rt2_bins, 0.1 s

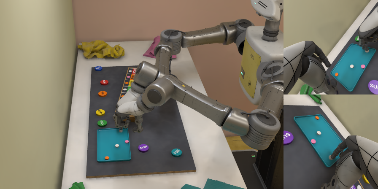R 689 218 43, -9 -4 -99, 90 42 -10, 46, tips 12 8 133, 16 94 135, 7 47 80, -11 43 72. L 705 401 154, 5 -3 -100, -90 43 -6, 20, tips 16 -25 122, 17 -77 123, 7 -47 80, -11 -43 71. Base. Camera 748 1506 1015, -7 -84 -54, -100 8 0

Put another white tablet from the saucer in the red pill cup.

0 129 128 128 128 128 128 142 128 128 128 128 128 128 128 128 128 128 128 128 128 128 128 128 128 128 206 128 128 128 128 128 128 128 128 128 128 128 128 128 128 128
